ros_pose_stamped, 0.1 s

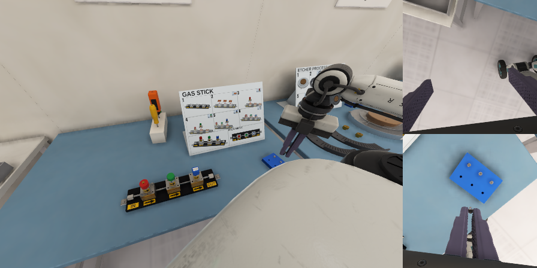R 173 -498 1000, 1 -1 -100, -97 -25 -1, 8. L 329 501 1210, 0 0 -100, 0 -100 0, 128. Base. Head -41 41. Camera 133 -55 1371, 56 -50 -66, -66 -75 0
right_pose: {position: {x: 0.1732, y: -0.4984, z: 0.9998}, orientation: {x: 0.791, y: -0.611, z: 0.004, w: 0.000}}
right_gripper: {position: 0.0079}
left_pose: {position: {x: 0.3287, y: 0.5009, z: 1.2101}, orientation: {x: 1.000, y: 0.000, z: 0.000, w: 0.000}}
left_gripper: {position: 0.1280}
base: {forward: 0.0000, left: 0.0000, turn_left: 0.000}
head: {pan: -0.721, tilt: 0.722}

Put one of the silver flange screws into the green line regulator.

right_pose: {position: {x: 0.2116, y: -0.4689, z: 1.0152}, orientation: {x: 0.792, y: -0.611, z: 0.001, w: 0.000}}
right_gripper: {position: 0.0051}
left_pose: {position: {x: 0.3288, y: 0.5008, z: 1.2096}, orientation: {x: 1.000, y: 0.000, z: 0.000, w: 0.000}}
head: {pan: -0.720, tilt: 0.721}
